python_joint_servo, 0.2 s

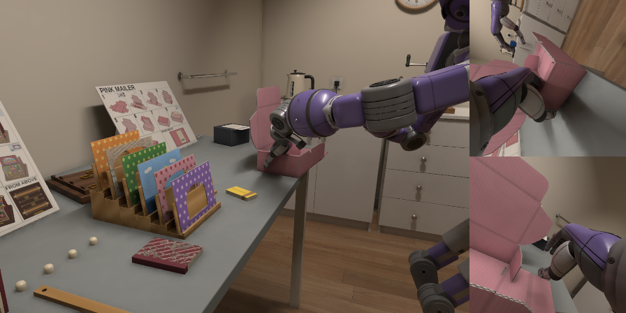R joints 44 29 -30 129 -22 -79 55, 547 -181 903, 56 -11 -82, 78 -26 57, 42, tips 15 19 124, 21 75 125, 4 76 125, -12 76 122. L joints 103 38 -87 78 111 -40 -93, 626 79 835, 53 -13 -84, 25 97 1, 31, tips 15 -25 124, 21 -71 125, 4 -69 125, -13 -70 122. Torso joints 379. Base. Camera 400 1109 1146, 31 -91 -27, -95 -32 0
right.servo_j([0.775, 0.500, -0.529, 2.246, -0.391, -1.374, 0.964])
right.gripper.move(0.042)
right.move_thumb(0.015, 0.019, 0.124)
right.move_index(0.021, 0.075, 0.125)
right.move_middle(0.004, 0.076, 0.125)
right.move_ring(-0.012, 0.076, 0.122)
left.servo_j([1.799, 0.668, -1.521, 1.360, 1.934, -0.700, -1.622])
left.gripper.move(0.031)
left.move_thumb(0.015, -0.025, 0.124)
left.move_index(0.021, -0.071, 0.125)
left.move_middle(0.004, -0.069, 0.125)
left.move_ring(-0.013, -0.070, 0.122)
torso.move(0.379)
base.move(0.000, 0.000, 0.000)

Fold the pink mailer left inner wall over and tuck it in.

right.servo_j([0.803, 0.527, -0.446, 2.231, -0.151, -1.388, 0.924])
right.gripper.move(0.046)
right.move_thumb(0.015, 0.017, 0.124)
right.move_index(0.021, 0.078, 0.125)
right.move_middle(0.004, 0.077, 0.125)
right.move_ring(-0.012, 0.079, 0.122)
left.servo_j([1.817, 0.636, -1.527, 1.316, 1.951, -0.766, -1.588])
left.gripper.move(0.043)
left.move_thumb(0.015, -0.019, 0.124)
left.move_index(0.021, -0.075, 0.125)
left.move_middle(0.004, -0.074, 0.125)
left.move_ring(-0.013, -0.075, 0.122)
